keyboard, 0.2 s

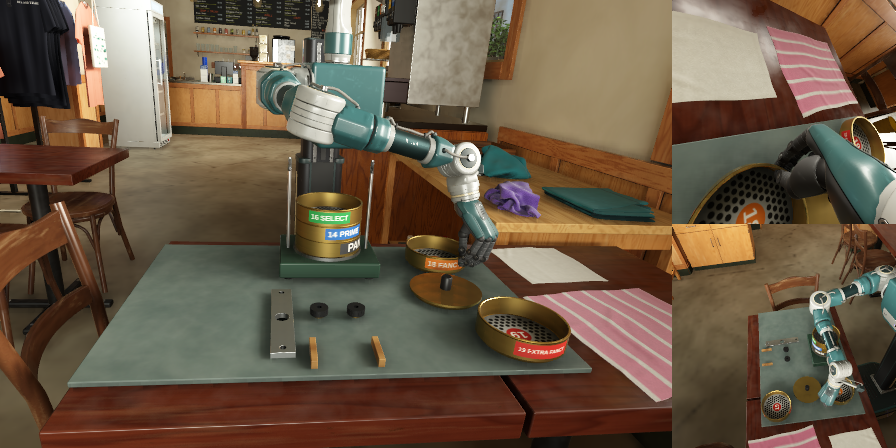R 314 370 883, -22 96 15, 75 27 -60, 0, tips 15 40 123, 21 52 125, 5 53 125, -12 48 122, -28 49 109. Base. Camera 412, 2 33 95, 100 -6 0

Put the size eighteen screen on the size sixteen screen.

> thumb 1 1 0 index 0 -1 0
